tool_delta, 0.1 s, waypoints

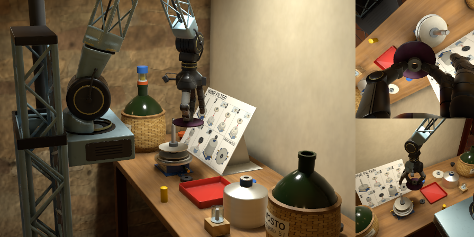R 41 517 1897, -1 100 1, 27 -1 96, 31, tips 0 -29 175, 30 95 176, 0 26 177, -30 95 176. Camera 774, 0 27 96, 100 0 0

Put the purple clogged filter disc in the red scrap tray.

R437437527500499546486t500513496i500500500m500481493r500500500
